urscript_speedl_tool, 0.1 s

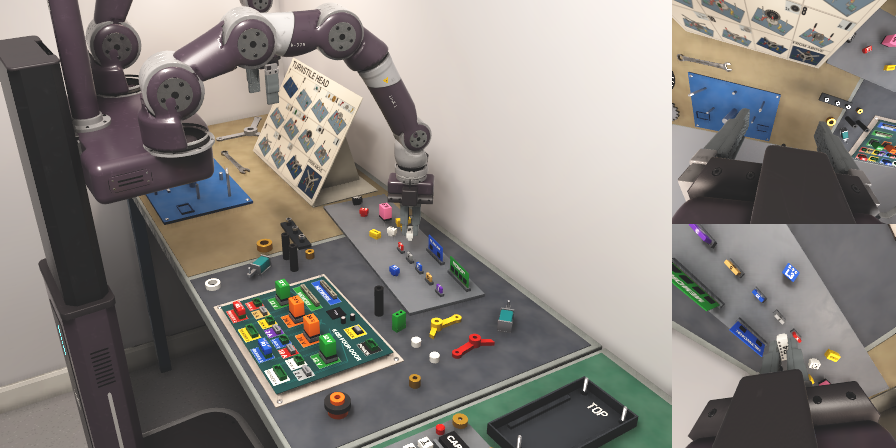R 139 771 1380, 0 100 1, -99 0 16, 13. L -193 558 1689, 0 100 0, 51 0 -86, 94. Base. Camera 846, -1 48 88, 100 3 0

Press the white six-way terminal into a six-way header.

speedl(in_tool([0.271, 0.139, -0.073, 0.01, 0.03, -0.38]), a=5) # right
rq_move(255) # right
speedl(in_tool([0.000, 0.000, 0.000, 0.00, 0.00, 0.00]), a=5) # left
rq_move(0) # left
set_base([0.000, 0.000, 0.00])
